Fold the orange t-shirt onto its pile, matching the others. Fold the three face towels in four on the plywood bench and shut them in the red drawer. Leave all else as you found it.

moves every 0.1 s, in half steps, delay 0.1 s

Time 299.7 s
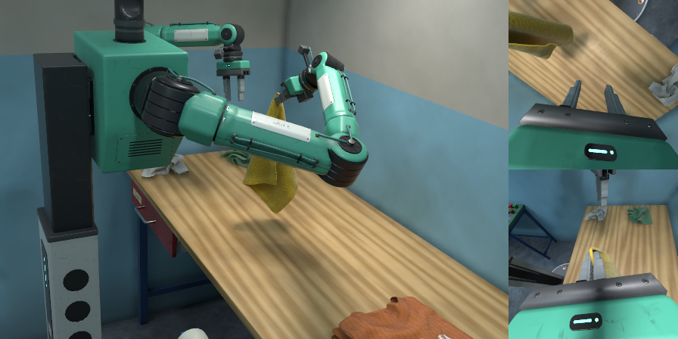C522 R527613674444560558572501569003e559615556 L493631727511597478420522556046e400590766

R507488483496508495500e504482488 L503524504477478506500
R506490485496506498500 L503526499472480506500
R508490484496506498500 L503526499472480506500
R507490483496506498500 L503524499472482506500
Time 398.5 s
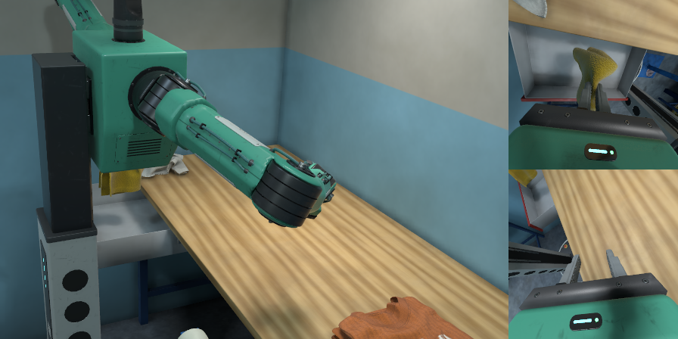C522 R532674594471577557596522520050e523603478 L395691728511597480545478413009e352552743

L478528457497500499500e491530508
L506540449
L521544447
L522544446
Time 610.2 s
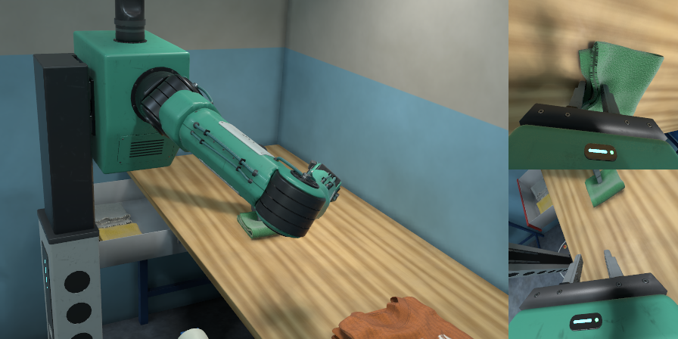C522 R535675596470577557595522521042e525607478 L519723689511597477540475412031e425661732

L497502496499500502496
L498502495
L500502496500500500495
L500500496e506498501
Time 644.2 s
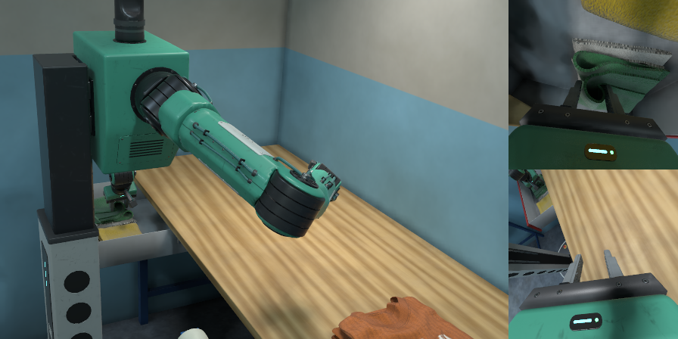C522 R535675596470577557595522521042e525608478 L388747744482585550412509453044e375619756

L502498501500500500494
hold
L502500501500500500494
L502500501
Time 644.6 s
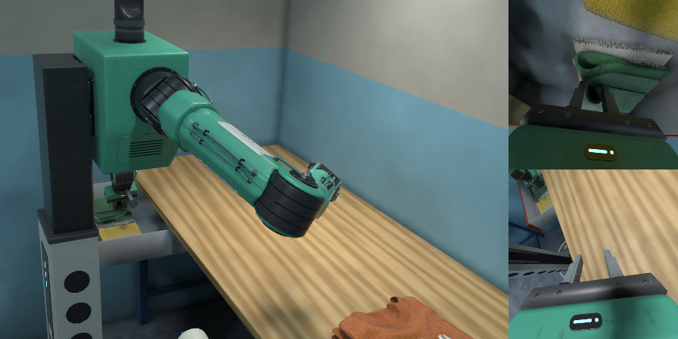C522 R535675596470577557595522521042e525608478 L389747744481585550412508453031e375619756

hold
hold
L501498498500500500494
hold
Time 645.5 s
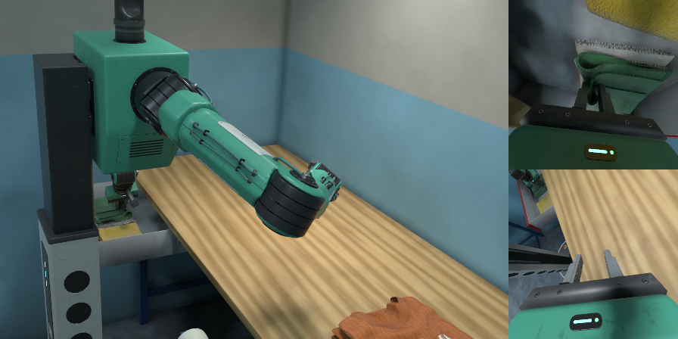C522 R535675596470577557595522521042e525608478 L389747745481585550412508453019e375619756

hold
L500498500500500500496
hold
L500500500500500500497
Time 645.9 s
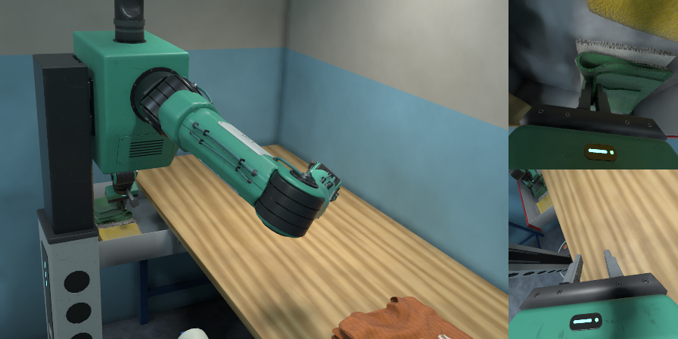C522 R535675596470577557595522521042e525608478 L389747745482585550412509453009e375619756

hold
L501498498500500500503
hold
hold
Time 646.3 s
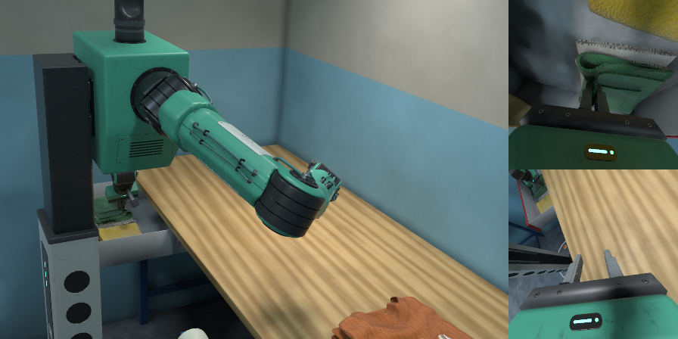C522 R535675596470577557595522521042e525608478 L390747745482585550412509453009e375619756

hold
L499498497502500496505
L500498496503500495509
L501498494503500495500
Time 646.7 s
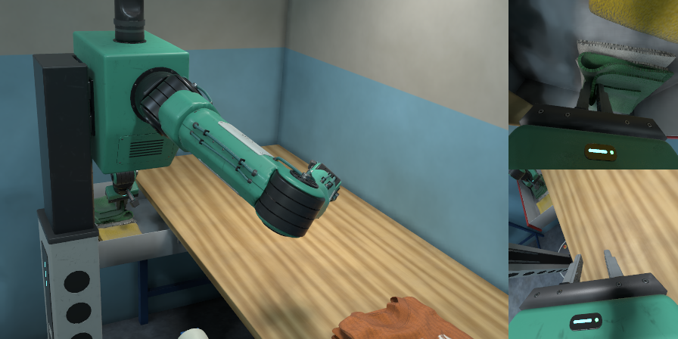C522 R535675596470577557595522521042e525608478 L390746745483584551412510453018e375619756

L501498494504500493504
L501498494504502493500
L500498491503500495504
L501496489503500495500
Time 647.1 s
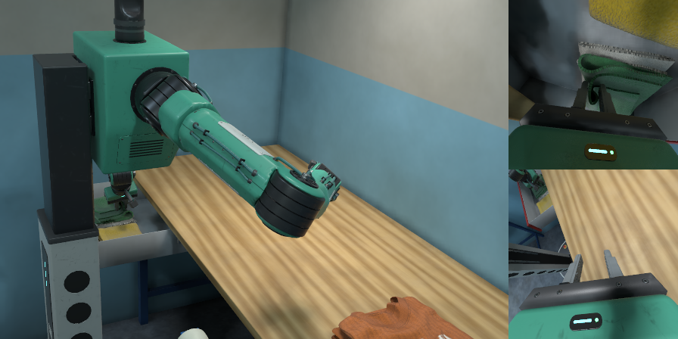C522 R535675596470577557595522521042e525608478 L390746743487584553413515454026e375620756

L500496491503500495504
L499498490503500495500
L499498490503500495504
L500498491503500495500
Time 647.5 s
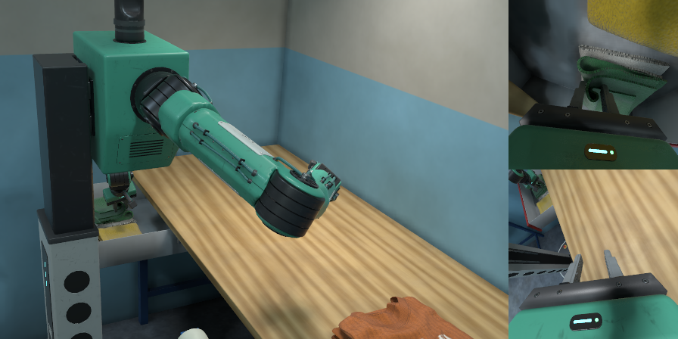C522 R535675596470577557595522521042e525608478 L391746741490583554413520454034e375621755

L500498491503500495504
L500496491
L500496491502500496500
hold
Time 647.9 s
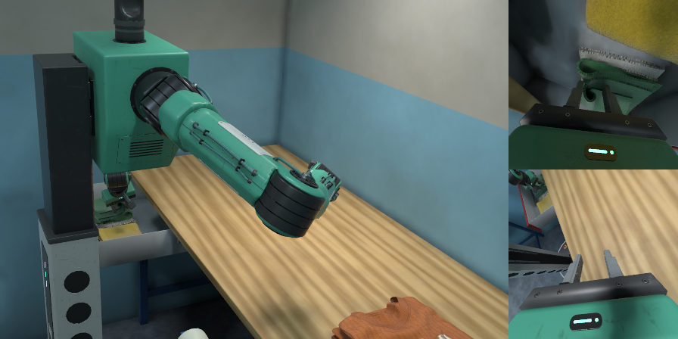C522 R535675596470577557595522521042e525608478 L391745740492583556414523454038e374622755

L499500497501500498500
hold
hold
hold
L499494502497500505506
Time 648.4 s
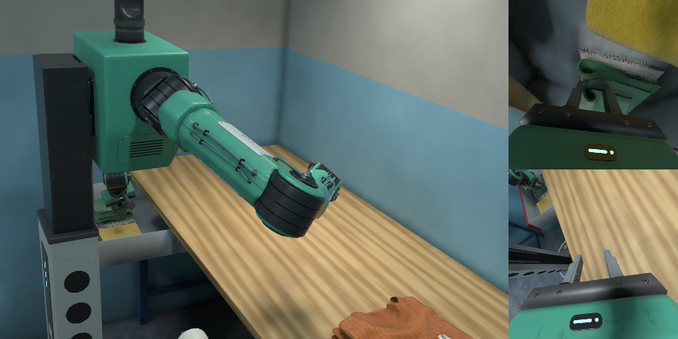C522 R535675596470577557595522521042e525608478 L391745739493582556414524455038e374622755

L499490506494500511512
L500490509495500513500
L500492509496500512500
L497494510496500507500
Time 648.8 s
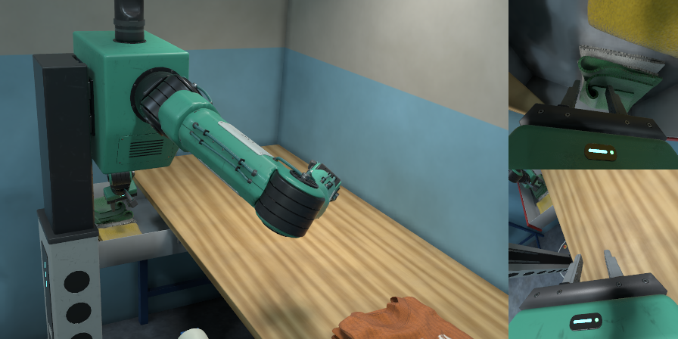C522 R535675596470577557595522521042e525608478 L391744741487583554413516454050e374620755

L495496513
L496498516
L496498516
hold
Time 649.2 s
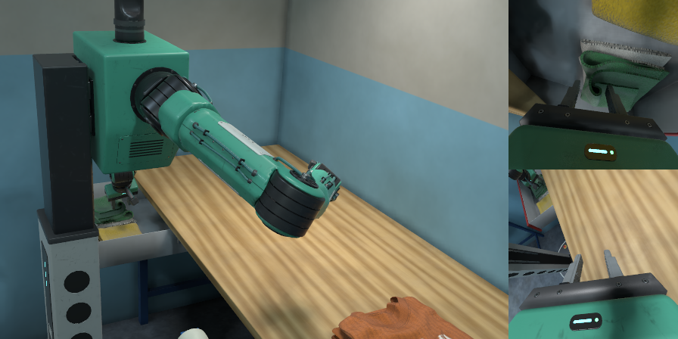C522 R535675596470577557595522521042e525608478 L390743744485584552412514454050e373618756

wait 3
L498500499500500500492
L500500500
hold
hold
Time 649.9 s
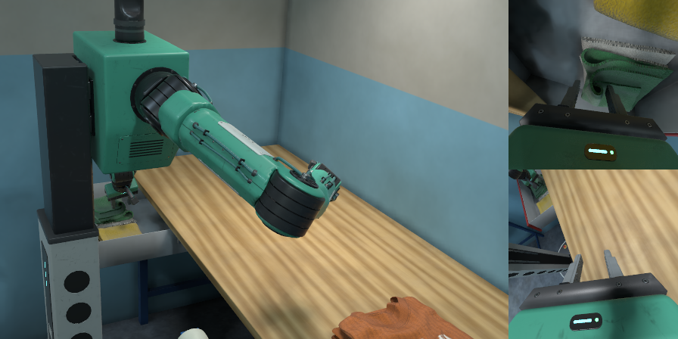C522 R535675596470577557595522521042e525608478 L390743744485584552412514454050e373618756

hold
hold
hold
hold
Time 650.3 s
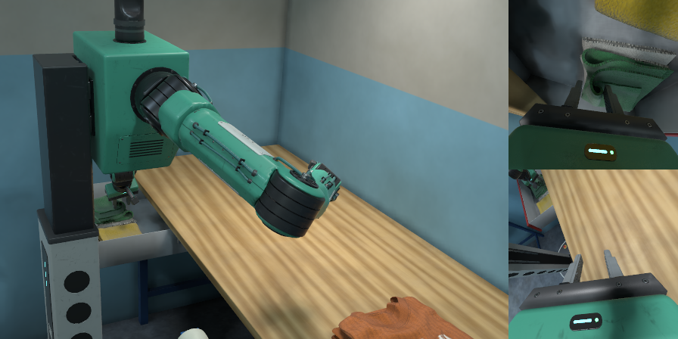C522 R535675596470577557595522521042e525608478 L390743745485584552412514454042e373618756

L498498499500500500491
hold
L500498500500500500491
hold
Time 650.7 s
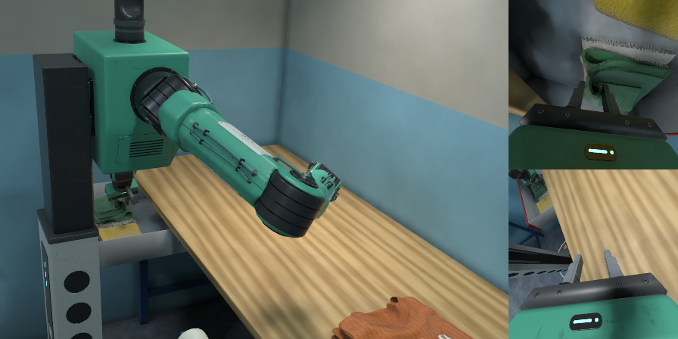C522 R535675596470577557595522521042e525608478 L390743745485584552412514454024e373618756

L500500500
L500500500501500498492
hold
L500498500500500500500
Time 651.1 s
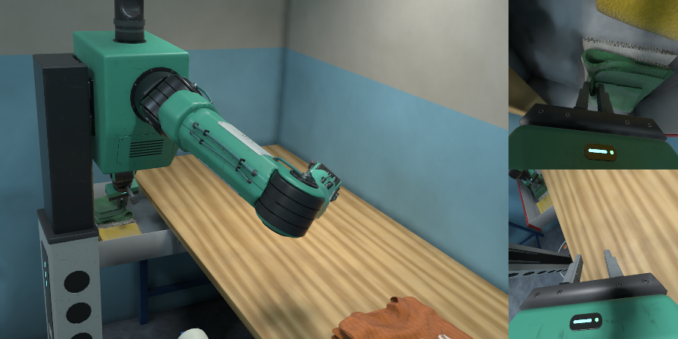C522 R535675596470577557595522521042e525608478 L391743745486584553413514454016e373618756

hold
hold
hold
L498500499500500500493
hold
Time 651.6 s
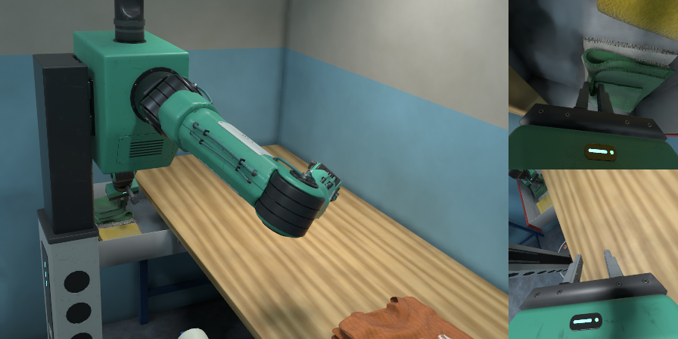C522 R535675596470577557595522521042e525608478 L391743745486584552413514454016e373618756

hold
hold
L498498499500500500495
hold
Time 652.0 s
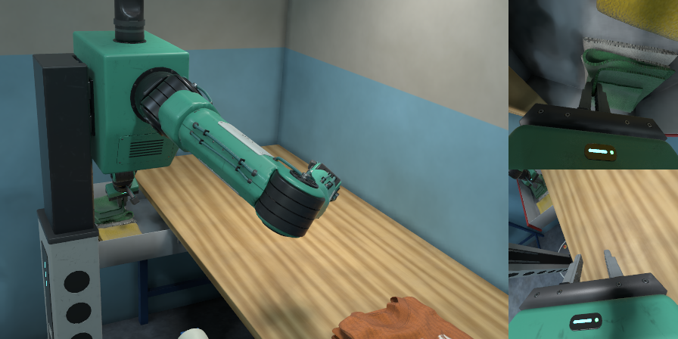C522 R535675596470577557595522521042e525608478 L391744745486584552412514454008e373618756

L500498500
hold
hold
hold
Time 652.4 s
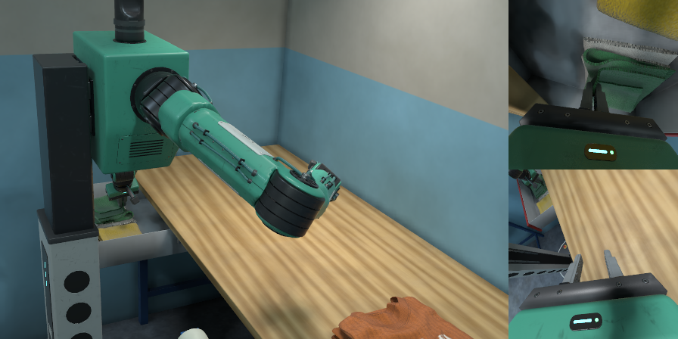C522 R535675596470577557595522521042e525608478 L391743745485584552412514454005e373617756

L504498500503500495500
L509496500506500489500
L513496500508500486500
L512498502508500486500
L512500502506500489500
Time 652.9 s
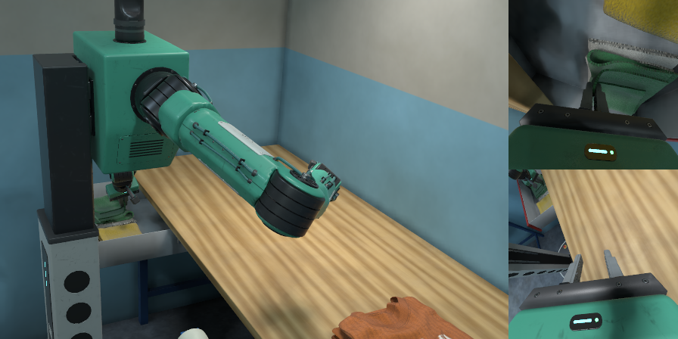C522 R535675596470577557595522521042e525608478 L393743745490583555414520454005e373618756

L511502501505500491500
L511502501505500491500
L509502500506500489500
L509504500506500489500
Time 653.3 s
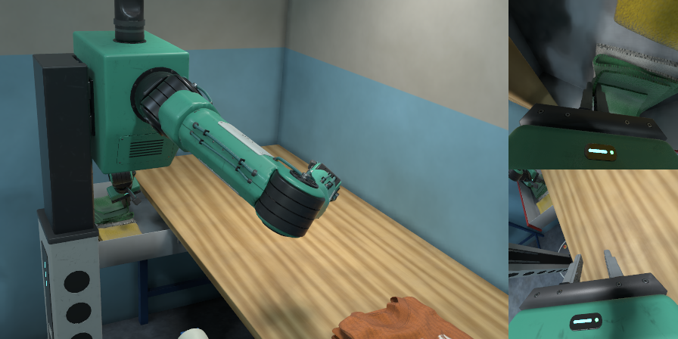C522 R535675596470577557595522521042e525608478 L395744746496581558415528455005e373620755

L509504500505500491500
L506502501
hold
hold
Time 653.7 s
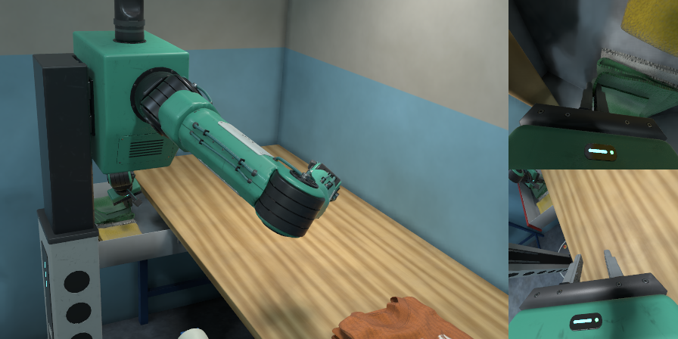C522 R535675596470577557595522521042e525608478 L397744746500580560417534456005e374621755

hold
L497500496499500502500
L497504496498500504500
L497506496498500504500
L497506496498500504500
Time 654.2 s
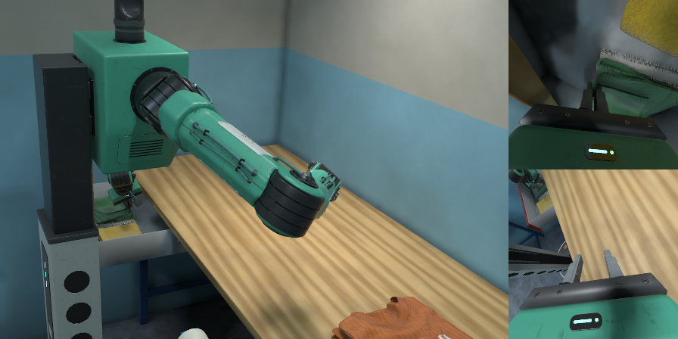C522 R535675596470577557595522521042e525608478 L397745746499580560416532455005e374622755

L497504496497500505500
L497504496497500505500
L494502494497500505500e510500503
L492502493497500505500
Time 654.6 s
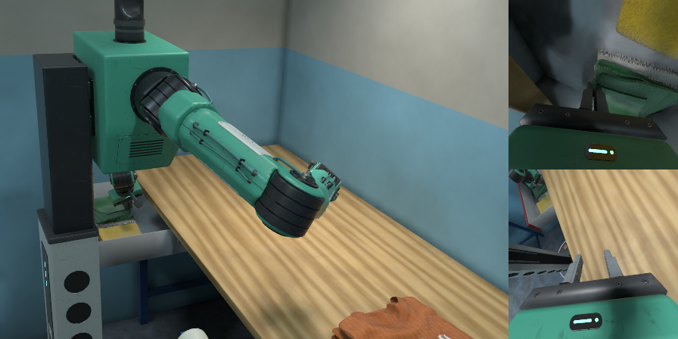C522 R535675596470577557595522521042e525608478 L397746745496581558415528455005e375622755

L492500493496500507500
L492500493496500507500
L492500493496500507500
L492500493496500507500
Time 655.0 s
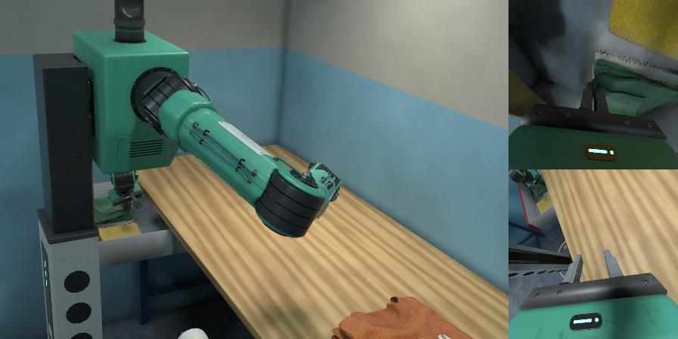C522 R535675596470577557595522521042e525608478 L396747744492582556414523454005e376622755

L492500493496500507500
L490500493496500507500
L492500493495500509500
L492500493495500509500
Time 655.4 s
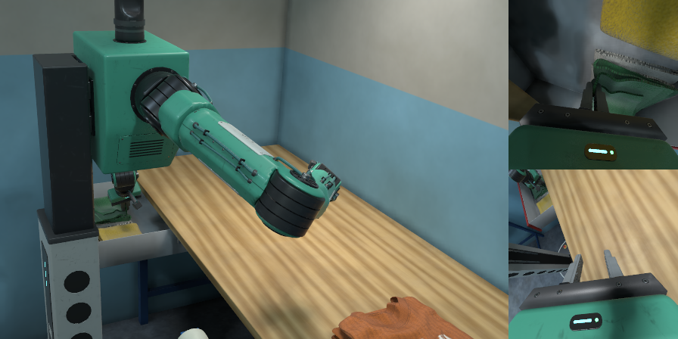C522 R535675596470577557595522521042e525608478 L394747743488583554413517454005e376622755

L492500493496500507500
L490500493496500507500
L490500493496500507500
L492500493496500507500
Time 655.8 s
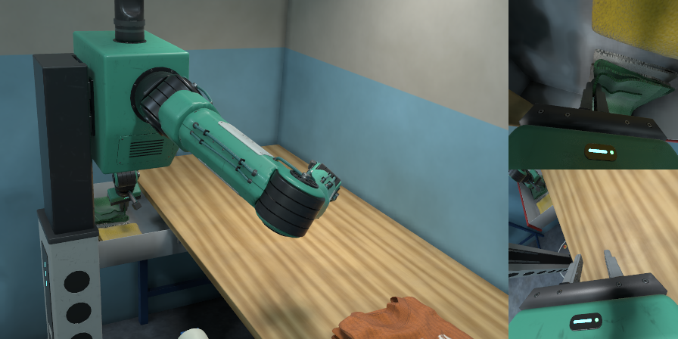C522 R535675596470577557595522521042e525608478 L393747742483584551412511454005e377622756

L496500495
hold
hold
L498496499499500502510
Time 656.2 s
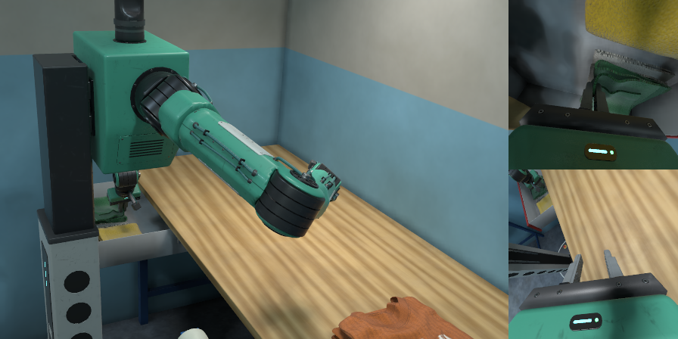C522 R535675596470577557595522521042e525608478 L392747741481585550412508454005e377622756

L500494500499500502521
L502494501
L502492501
L504488500502500496500
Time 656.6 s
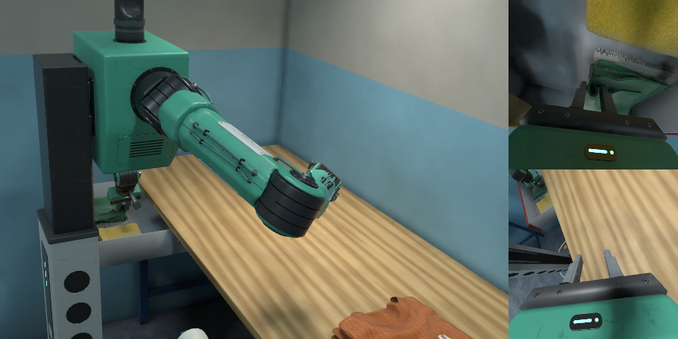C522 R535675596470577557595522521042e525608478 L392746741480585550412507453026e377621756

L509486500504500493503
L511484501505500491500
L511482501505500491500
L511482501505500491500
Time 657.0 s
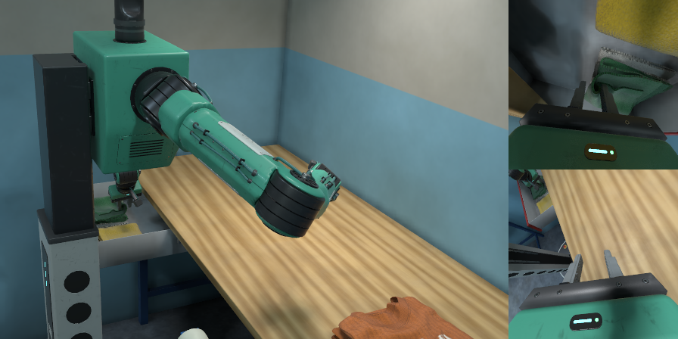C522 R535675596470577557595522521042e525608478 L394743741484584552412512454029e376620756

L510482499505500491500
L506476489502498492500
L502468480498496492500
L500464475495494493500
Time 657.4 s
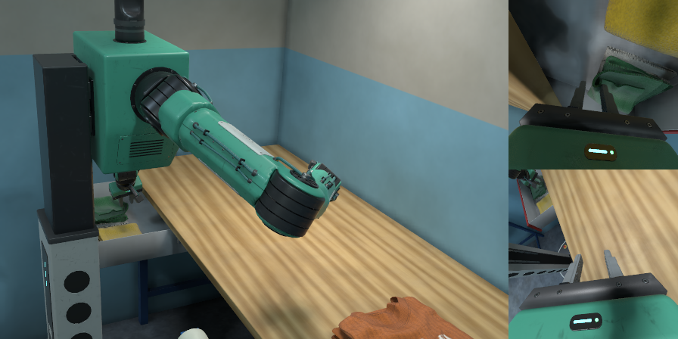C522 R535675596470577557595522521042e525608478 L396739740489584553414518453029e374618756

L501464473495494493500
L502464476495494493500
L500464475495494493500
L494466477494488490500
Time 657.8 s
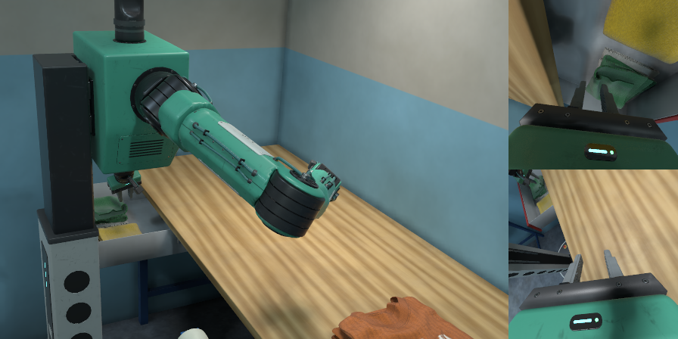C522 R535675596470577557595522521042e525608478 L396731735491587549417521448029e369612756

L488466475491482486503
L486468476490478485500
L484468475490478485500
L484468475490478485500
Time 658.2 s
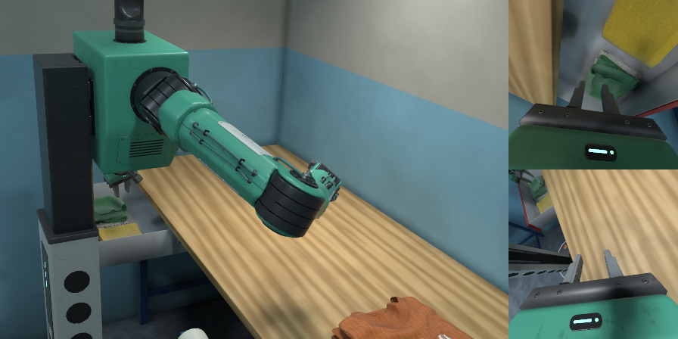C522 R535675596470577557595522521042e525608478 L394724729494590543427525436032e364605755

L486466476491478486500
L486466476491478486500
L486470476491480486500
L491482484493488492500
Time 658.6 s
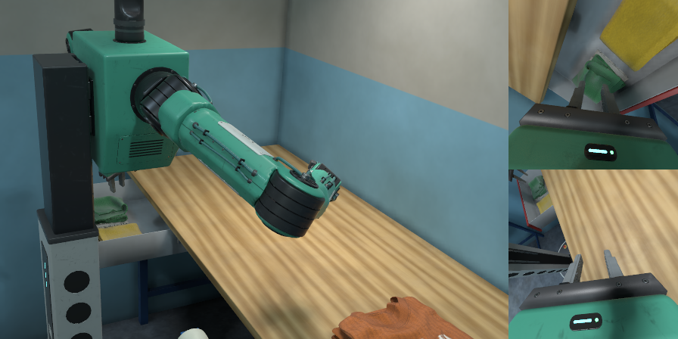C522 R535675596470577557595522521042e525608478 L391717724497593536441527424032e358596754

L497494494497496496500
hold
hold
L485516508490490497504
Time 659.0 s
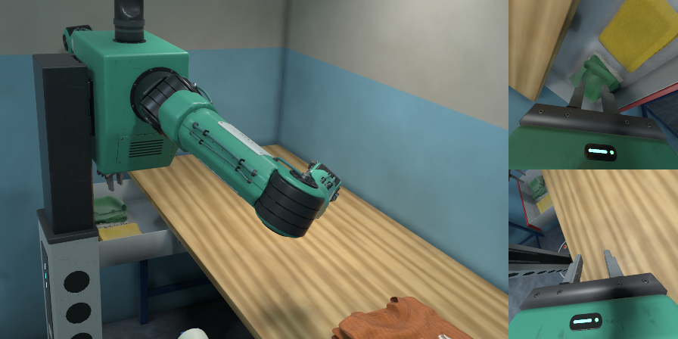C522 R535675596470577557595522521042e525608478 L391716723498594534445527421032e356593753

L472532514482480495508
L465540518478476495500
L468540517478476495504
L467538519478474495500
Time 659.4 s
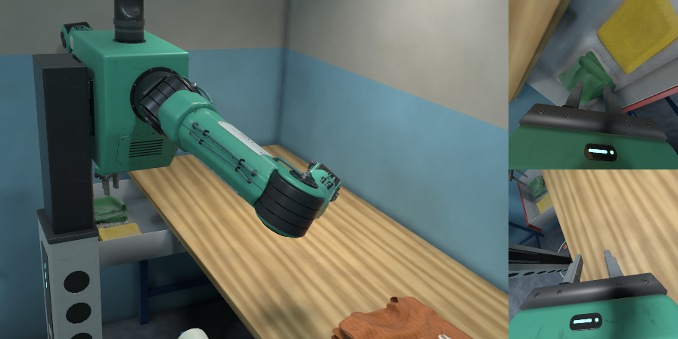C522 R535675596470577557595522521042e525608478 L385723726497598521457518411044e355591752

L467538519478476495504
L467540519476476494500
L469540515478476495500
L476536510483482498500
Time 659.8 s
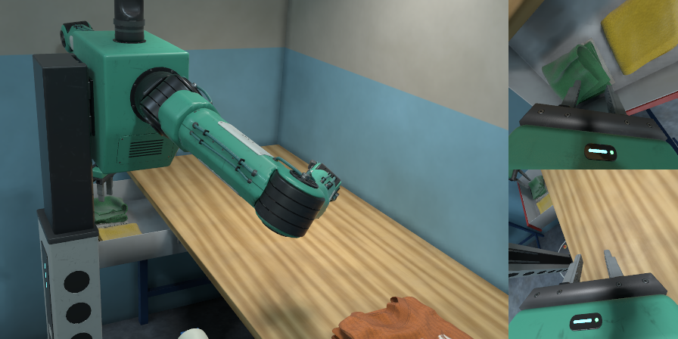C522 R535675596470577557595522521042e525608478 L379731730499600504475504403048e354590752

L485536506487488500500
L492538502490490501500
L492538502490490501500
L490536501490492501500
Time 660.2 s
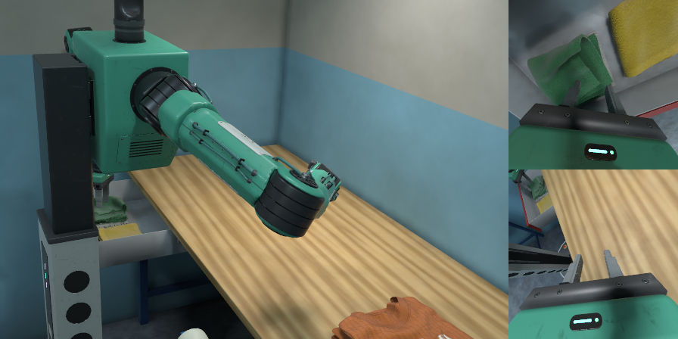C522 R535675596470577557595522521042e525608478 L376740732499600494485494401048e357595753

L487534502492492502500
L491528500495494502500
L496520498
L499514497
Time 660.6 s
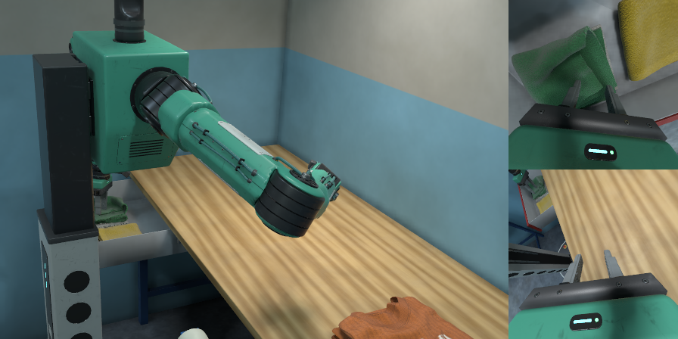C522 R535675596470577557595522521042e525608478 L374746732499599488490488401048e360601754

L498514499
L498514499
L498514499
hold
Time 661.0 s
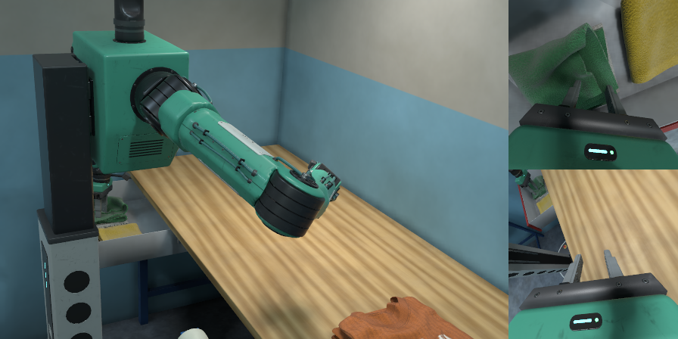C522 R535675596470577557595522521042e525608478 L374750732499599489490489401048e362604754

hold
hold
hold
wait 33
L498500499495502502496
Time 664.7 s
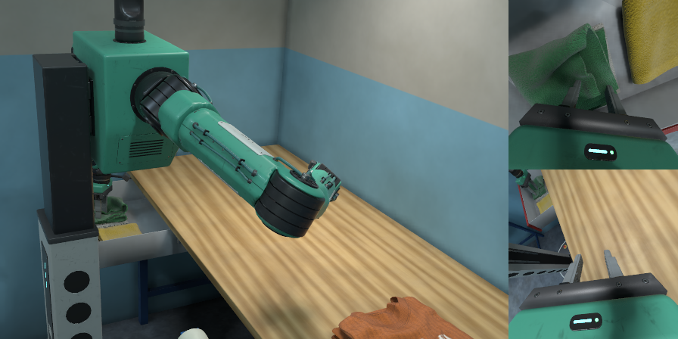C522 R535675596470577557595522521042e525608478 L374750732499599489490489401048e362605754

L499500502490502501490
L500500504488500501500
L500500504491500500494
L502502505493500501500
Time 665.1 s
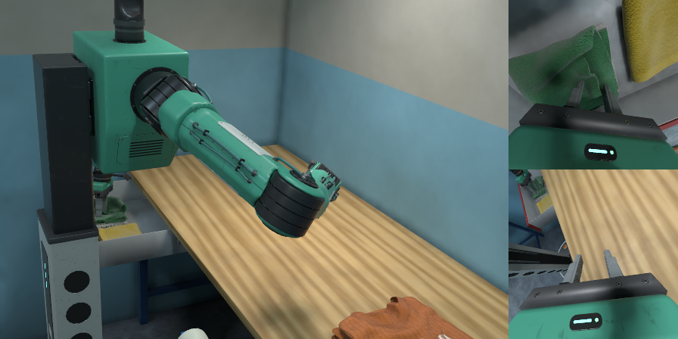C522 R535675596470577557595522521042e525608478 L374750734498599483489483402032e364604756

L502502505495500502494
L501502507495500502500
L500502504493500501494
L502502505494500499500
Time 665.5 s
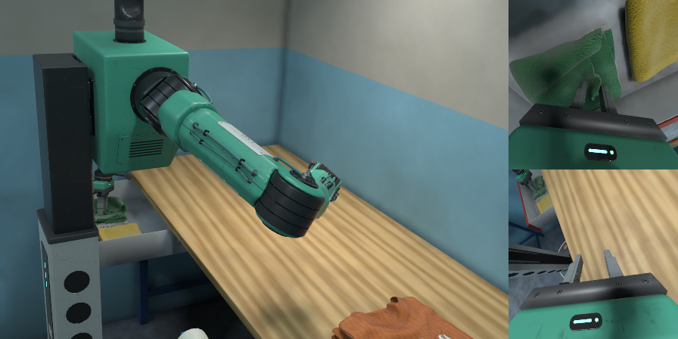C522 R535675596470577557595522521042e525608478 L374750735497598479490479403019e367604757

L499502506496500500494
L498502508503500499500
L499502506510500499496
L501504503512500499500
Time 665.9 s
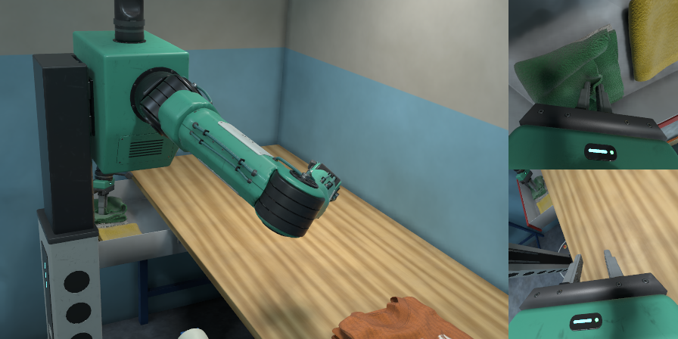C522 R535675596470577557595522521042e525608478 L374750737498598478490478403008e367604757

L501504503512500499492
L502502505508500498500
hold
L503502504
